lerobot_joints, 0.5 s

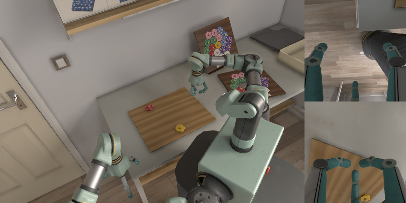R joints 78 72 -72 108 -132 120 27, 424 -424 862, 0 0 -100, -84 55 0, 23, tips 0 -20 132, 17 10 133, -17 10 133. L joints 96 56 -75 127 -122 131 -64, 375 252 959, 0 0 -100, 0 -100 0, 142, tips 0 82 147, 71 -41 147, -71 -41 147. Torso joints 263. Base. Camera -57 435 1781, 51 -50 -70, -78 -61 -14
{"right_j1.pos": 77.9, "right_j2.pos": 72.4, "right_j3.pos": -72.4, "right_j4.pos": 107.7, "right_j5.pos": -132.3, "right_j6.pos": 119.6, "right_j7.pos": 27.3, "right_grip.pos": 16, "right_thumb_x.pos": 0.0, "right_thumb_y.pos": -19.7, "right_thumb_z.pos": 132.2, "right_index_x.pos": 17.0, "right_index_y.pos": 9.5, "right_index_z.pos": 132.6, "right_middle_x.pos": -16.8, "right_middle_y.pos": 9.5, "right_middle_z.pos": 132.8, "left_j1.pos": 96.4, "left_j2.pos": 55.6, "left_j3.pos": -74.8, "left_j4.pos": 126.8, "left_j5.pos": -122.2, "left_j6.pos": 130.8, "left_j7.pos": -63.9, "left_grip.pos": 100, "left_thumb_x.pos": 0.0, "left_thumb_y.pos": 82.0, "left_thumb_z.pos": 146.6, "left_index_x.pos": 71.1, "left_index_y.pos": -41.0, "left_index_z.pos": 146.5, "left_middle_x.pos": -71.1, "left_middle_y.pos": -41.0, "left_middle_z.pos": 146.5, "t1.pos": 263.1, "forward.pos": 0.0, "left.pos": 0.0, "turn_left.pos": 0.0}

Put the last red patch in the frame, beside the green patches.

{"right_j1.pos": 82.8, "right_j2.pos": 48.1, "right_j3.pos": -76.0, "right_j4.pos": 90.3, "right_j5.pos": -137.1, "right_j6.pos": 121.9, "right_j7.pos": 28.5, "right_grip.pos": 16, "right_thumb_x.pos": 0.0, "right_thumb_y.pos": -19.0, "right_thumb_z.pos": 132.2, "right_index_x.pos": 17.2, "right_index_y.pos": 9.6, "right_index_z.pos": 132.8, "right_middle_x.pos": -16.7, "right_middle_y.pos": 9.5, "right_middle_z.pos": 132.9, "left_j1.pos": 96.4, "left_j2.pos": 55.7, "left_j3.pos": -74.7, "left_j4.pos": 126.9, "left_j5.pos": -122.1, "left_j6.pos": 130.8, "left_j7.pos": -63.9, "left_grip.pos": 100, "left_thumb_x.pos": 0.0, "left_thumb_y.pos": 82.0, "left_thumb_z.pos": 146.6, "left_index_x.pos": 71.1, "left_index_y.pos": -41.0, "left_index_z.pos": 146.5, "left_middle_x.pos": -71.1, "left_middle_y.pos": -41.0, "left_middle_z.pos": 146.5, "t1.pos": 263.1, "forward.pos": -0.1, "left.pos": -0.1, "turn_left.pos": 0.0}
